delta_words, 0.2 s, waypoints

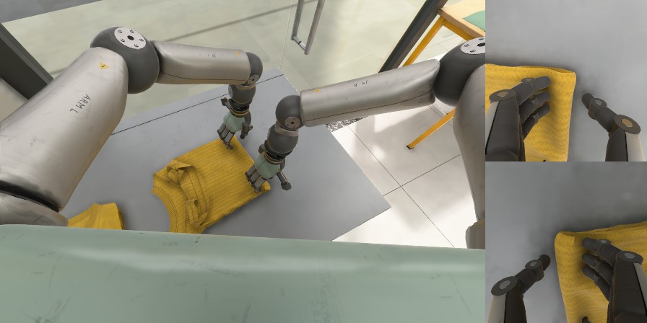R 69 677 288, -12 99 -5, -86 -13 -50, 45, tips 0 -32 145, 23 30 147, 0 30 147, -23 31 147. L -28 679 454, -11 99 -5, 85 12 51, 45, tips 0 32 145, 23 -30 147, 0 -30 147, -23 -30 147. Base. Head 3 62. Camera 708, 0 88 47, 100 0 0

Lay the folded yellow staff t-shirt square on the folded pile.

R down 10 tipaway 0 open 1t500500500i500500500m500500500r500500500 L down 10 tipaway 0 open 1t500500500i500500500m500500500r500500500 B500500500
